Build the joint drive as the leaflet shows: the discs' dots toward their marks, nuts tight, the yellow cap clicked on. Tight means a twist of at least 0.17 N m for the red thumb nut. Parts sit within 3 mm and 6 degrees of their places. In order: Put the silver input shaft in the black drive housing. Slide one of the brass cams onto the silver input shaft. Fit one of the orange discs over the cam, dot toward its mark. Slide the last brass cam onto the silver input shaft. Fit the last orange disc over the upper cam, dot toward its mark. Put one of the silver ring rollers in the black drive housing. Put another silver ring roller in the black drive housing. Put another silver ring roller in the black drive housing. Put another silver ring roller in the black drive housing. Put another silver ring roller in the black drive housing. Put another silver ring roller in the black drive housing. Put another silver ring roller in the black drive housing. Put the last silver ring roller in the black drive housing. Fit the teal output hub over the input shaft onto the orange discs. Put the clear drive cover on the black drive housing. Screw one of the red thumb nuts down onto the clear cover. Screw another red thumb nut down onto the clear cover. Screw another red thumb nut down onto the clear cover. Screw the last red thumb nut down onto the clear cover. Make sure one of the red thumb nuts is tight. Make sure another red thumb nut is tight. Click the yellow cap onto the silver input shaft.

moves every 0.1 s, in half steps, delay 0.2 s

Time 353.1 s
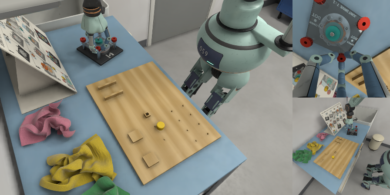C551 R454637426500600500567500426019t500483647i515509646m486509646e520518436

R500500500500620500500
R500500500500620500500
R500500500500620500500m507493495
R500500500500620500500
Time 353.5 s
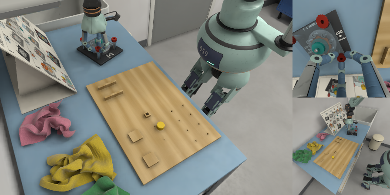C551 R454637426500600501484501401019t500483647i515509646m486509646e520518436

R500500500500620500500
R500500500498620501500
R500498500498620501500
R500498500500620500500
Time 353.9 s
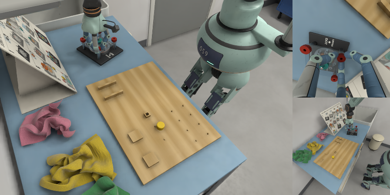C551 R455637426500600501413501451019t500483647i515509646m485509646e520518436

R500500500500620500500
R500500500500622500500
R500500500500620500500
R500500500500620500500
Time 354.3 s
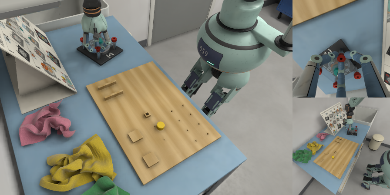C551 R455637426500600501407500538019t500483647i515509646m485509646e520518436

R500498500500620500500
R501498502500622500500
R501500502501620502500
R500500500501620502500
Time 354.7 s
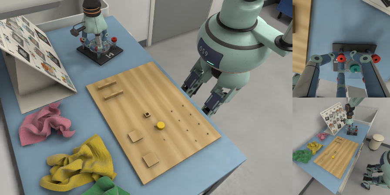C551 R455637426501600500472500596019t500483647i515509646m485509646e520518436

R500500500500620500500
R500500500500616500500
R500498500500596500500
R500498500500572500500
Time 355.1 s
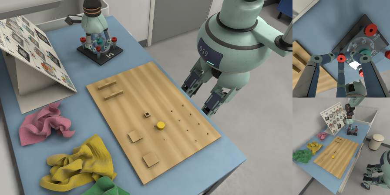C551 R455637426500600500557500582019t500483647i515509646m485508646e520518436

R500500500500540500500t500509496i492494496m508494496
R500500500500514500500
hold
hold
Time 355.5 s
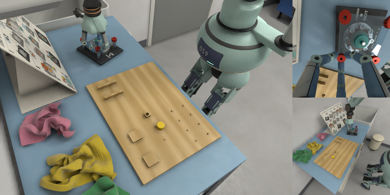C551 R454637426500600500591500541019t500483647i515509646m485508646e520518436

Rt500504498i496497498m504497498
R501498502500496500500t500499500i499500500m500499500
R500498500500484500500t500498500i502501500m498501500
R500500500500466500500t500496500i504502500m497502500
R500500500500430500500
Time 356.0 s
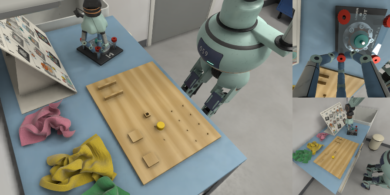C551 R455637426500600500591500541020t500482647i516509646m484509646e520518436

R500500500500398500500i502501500
R500500500500384500500
R500500500500380500500m499501500
R500500500500380500500
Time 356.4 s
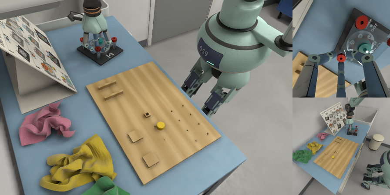C551 R455637426500600500561500579027t500478647i519511646m482510646e520518436

R500500500500380500500
R500500500500380500500
R500500500500380500500
R500500500500382500500i501500500
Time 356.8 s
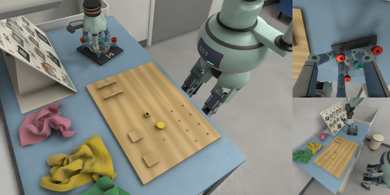C551 R455637426500600500476500597028t500478647i519511646m481511646e520518436

R500500500500380500500
R500500500500380500500
R500500500500380500500
R500500500500380500500
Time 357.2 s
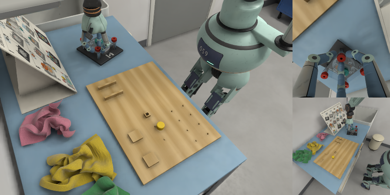C551 R455637426500600500410500543028t500478647i519511646m481511646e520518436

R500500500500378500500
R500500500500380500500
R500500500500382500500
R500500500500380500500
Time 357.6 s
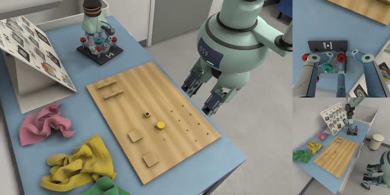C551 R455637426500600500411500455029t500478647i520511646m481511646e520518436

R500500500500378500500
R500500500500380500500
R500500500501380502500
R500500500501380502500
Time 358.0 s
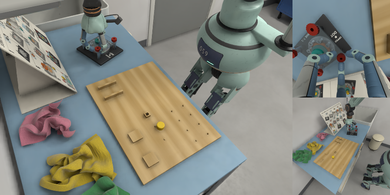C551 R455637426500600500479500402029t500478647i520511646m481511646e520518436

R500500500500380500500
R500500500502380499500
R500500500500390500500
R500500500500424500500
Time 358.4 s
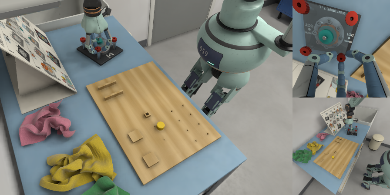C551 R455637426500600500564500423029t500478647i520511646m481511646e520518436

R500500500500466500500
R500500500
hold
hold
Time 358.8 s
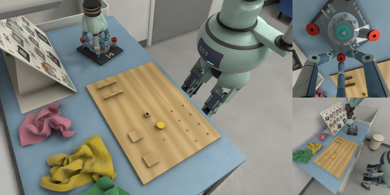C551 R455637426501600501595500469029t500478647i520511646m481511646e520518436

Rt500506499i496498500m503498500
hold
Ri496498500m503498500
R500500500500504500500t500499500i496498500m504498500
R500500500500516500500t500501500i499500500m501500500
